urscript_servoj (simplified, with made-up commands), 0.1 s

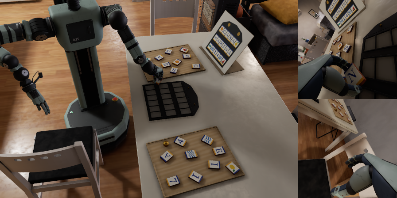R joints 151 78 21 128 43 12 -69, 427 -304 131, 0 0 -100, 94 34 0, 66, tips 13 0 105, 20 79 105, 5 79 105, -8 34 56. L joints 119 -12 -18 108 12 -36 116, 382 362 58, -5 2 -100, 57 -82 -5, 51, tips 13 -6 105, 20 -71 106, 5 -70 105, -9 -35 47. Torso joints 686. Base. Camera 1476 -164 1170, -63 27 -73, 39 92 0
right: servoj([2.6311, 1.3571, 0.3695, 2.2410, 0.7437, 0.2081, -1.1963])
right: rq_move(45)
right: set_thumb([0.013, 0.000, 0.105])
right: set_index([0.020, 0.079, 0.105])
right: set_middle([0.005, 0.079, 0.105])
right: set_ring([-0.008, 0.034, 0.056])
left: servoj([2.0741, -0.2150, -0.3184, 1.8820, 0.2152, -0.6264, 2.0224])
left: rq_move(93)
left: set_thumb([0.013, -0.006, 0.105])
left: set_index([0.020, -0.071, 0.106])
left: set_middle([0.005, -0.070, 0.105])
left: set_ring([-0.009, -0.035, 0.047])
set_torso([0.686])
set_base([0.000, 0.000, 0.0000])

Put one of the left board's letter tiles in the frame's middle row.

right: servoj([2.6302, 1.3578, 0.3690, 2.2410, 0.7428, 0.2086, -1.1971])
right: rq_move(44)
right: set_index([0.020, 0.080, 0.105])
left: servoj([2.0258, -0.2318, -0.2914, 1.7181, 0.3263, -0.6226, 1.7712])
left: rq_move(139)
left: set_thumb([0.014, -0.021, 0.104])
left: set_index([0.019, -0.065, 0.105])
left: set_middle([0.005, -0.062, 0.104])
left: set_ring([-0.009, -0.035, 0.048])
set_base([0.000, 0.000, -0.0001])
